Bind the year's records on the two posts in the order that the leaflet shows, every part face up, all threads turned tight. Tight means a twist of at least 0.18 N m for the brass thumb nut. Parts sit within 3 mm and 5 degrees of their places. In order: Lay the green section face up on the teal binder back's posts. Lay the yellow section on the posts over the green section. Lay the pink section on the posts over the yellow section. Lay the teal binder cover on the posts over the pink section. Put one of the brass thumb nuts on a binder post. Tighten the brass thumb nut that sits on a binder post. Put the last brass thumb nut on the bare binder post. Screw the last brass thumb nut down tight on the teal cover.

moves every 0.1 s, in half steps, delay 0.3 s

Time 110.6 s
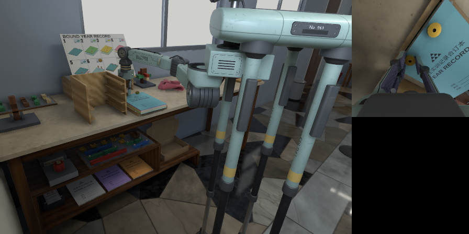C526 R430618577499600500594501467023e510565535

R500502500498610499500
R500502500500608500500
R502502501500600500500e502496501
R502502501500566500500
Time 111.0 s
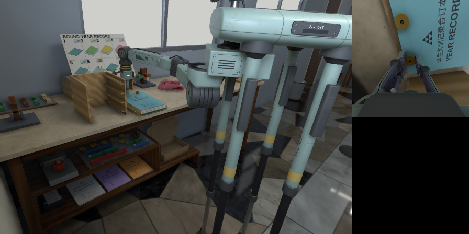C526 R430618577499600500542500409023e510565535

hold
hold
hold
R500502500498500499510
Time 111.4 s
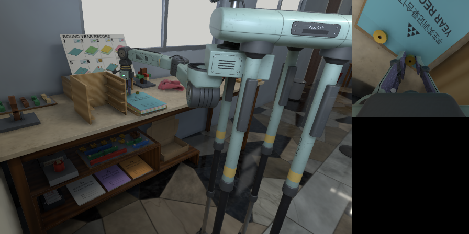C526 R430618577499600500486500401023e510564535

R500502500498500499509
hold
hold
R500500500500474500500
R500500500502430501500
